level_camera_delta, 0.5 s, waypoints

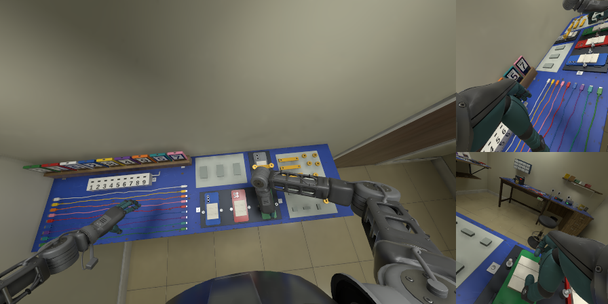R 208 816 30, 22 97 0, 12 -2 -99, 26, tips 16 18 106, 16 76 107, 6 43 74, -10 40 66. L -424 708 -27, 0 100 0, -44 0 -90, 96, tips 15 12 123, 21 -106 124, 4 -106 125, -13 -107 122. Base. Head -9 69. Camera 864, 0 93 36, 100 0 0

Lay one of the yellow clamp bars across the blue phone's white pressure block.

R502500500501500500501t501500501i500501502m500500501r500500499 L501500500501499500500 E499500
